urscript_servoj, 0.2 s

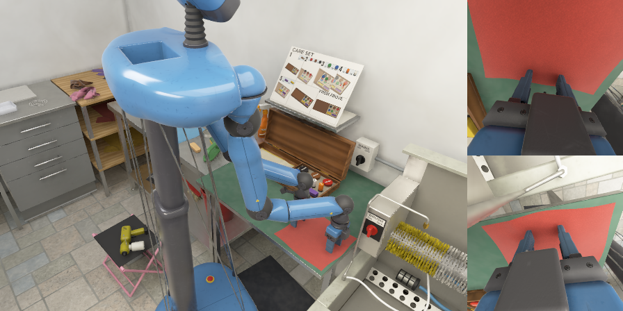R joints 21 5 88 0 -93 55, 438 -356 878, 0 0 -100, -97 -24 0, 50. L joints -51 25 59 0 -85 -25, 395 -174 878, 0 0 -100, -97 -24 0, 50. Torso joints 817. Base. Camera -358 -998 1949, 38 74 -56, 89 -46 0
servoj([0.3742, 0.0792, 1.5428, -0.0005, -1.6227, 0.9556]) # right
rq_move(119) # right
servoj([-0.8916, 0.4418, 1.0342, -0.0022, -1.4771, -0.4345]) # left
rq_move(119) # left
set_torso([0.817])
set_base([0.000, 0.000, 0.0000])

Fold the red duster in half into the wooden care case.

servoj([0.3742, 0.0791, 1.5346, -0.0004, -1.6148, 0.9555]) # right
servoj([-0.8914, 0.4458, 1.0164, -0.0021, -1.4638, -0.4347]) # left
set_base([0.000, 0.000, 0.0001])
